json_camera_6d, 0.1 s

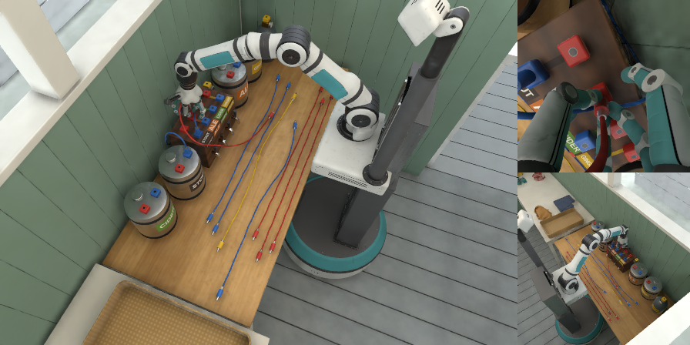R -284 -256 1534, -9 53 84, 21 -82 54, 9, tips 0 -17 145, 46 -15 151, 6 8 145, -7 9 146, -45 -14 150. Base. Camera 1395, 0 -51 -86
{"arm": {"position": [-0.284, -0.256, 1.534], "rotation": [-0.975, -0.221, 0.037, 0.206, -0.818, 0.537], "gripper": 0.009, "thumb": [0.000, -0.017, 0.145], "index": [0.046, -0.015, 0.151], "middle": [0.006, 0.008, 0.145], "ring": [-0.007, 0.009, 0.146], "little": [-0.045, -0.014, 0.150]}, "base": [0.000, 0.000, 0.000]}

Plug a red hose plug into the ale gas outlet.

{"arm": {"position": [-0.282, -0.244, 1.551], "rotation": [-0.975, -0.216, 0.044, 0.206, -0.818, 0.537], "gripper": 0.007, "thumb": [0.000, 0.008, 0.128], "index": [0.045, -0.015, 0.151], "middle": [-0.008, -0.011, 0.129], "ring": [0.008, -0.010, 0.129], "little": [-0.044, -0.014, 0.150]}, "base": [0.000, 0.000, 0.000]}
